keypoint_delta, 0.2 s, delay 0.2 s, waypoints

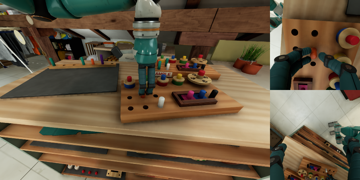R 386 -96 -123, 0 100 0, -85 0 -53, 126, tips 0 -75 146, 12 74 147, -12 74 147. L 27 173 250, 1 100 0, -11 0 99, 16, tips 0 17 145, 12 -16 146, -12 -16 146. Base. Head 46 36. Camera 239, 0 59 81, 100 0 0

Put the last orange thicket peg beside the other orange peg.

R500500500499501501499500501 L480468525495499505496499496t500502501i500498501m500498501 B501500500 E500500
